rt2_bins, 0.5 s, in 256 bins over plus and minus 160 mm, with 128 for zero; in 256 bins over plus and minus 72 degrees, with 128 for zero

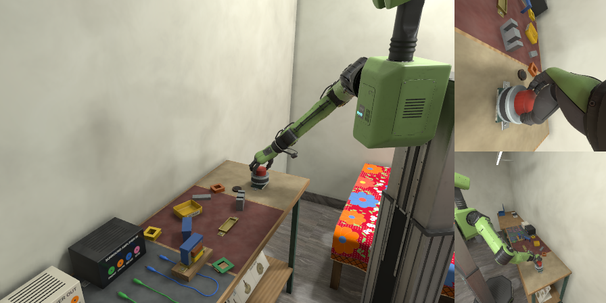R 316 -545 86, 10 -46 -88, 96 26 -3, 52, tips 15 14 124, 24 80 125, 6 80 125, -10 40 63. Camera 623 892 816, -9 -91 -40, -99 11 -1

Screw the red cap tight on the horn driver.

0 129 128 129 126 127 78 158 128 126 129 128 128 128 128 128 128 128 128 125
